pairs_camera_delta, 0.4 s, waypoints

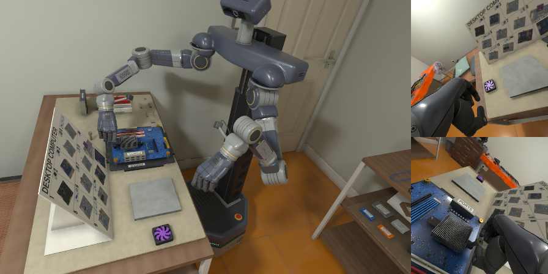R -406 20 1113, -14 80 58, 34 59 -73, 10, tips 15 29 107, 18 64 108, 6 44 74, -10 41 66, -22 39 60. L -2 164 831, -14 80 59, 81 -25 53, 4, tips 18 -33 107, 18 -61 108, 6 -43 74, -10 -40 66, -21 -39 59. Base. Camera 797, 14 -80 -58

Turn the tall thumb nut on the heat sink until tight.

R: position x=+4 y=-3 z=+5 rotation rx=+0.0 ry=+0.1 rz=-0.1 grip=-1 thumb thumb_x=+2 thumb_y=+1 thumb_z=+0 index index_x=+0 index_y=+0 index_z=+0 middle middle_x=+0 middle_y=+0 middle_z=+0 ring ring_x=+0 ring_y=+0 ring_z=+0 little little_x=+0 little_y=+0 little_z=+0 | L: position x=+1 y=-1 z=+0 grip=-1 thumb thumb_x=+0 thumb_y=+0 thumb_z=+0 index index_x=+0 index_y=+1 index_z=+0 middle middle_x=+0 middle_y=+0 middle_z=+0 ring ring_x=+0 ring_y=+0 ring_z=+0 little little_x=+1 little_y=+0 little_z=-1 | base forward=+0 left=+0 turn_left=+0.0
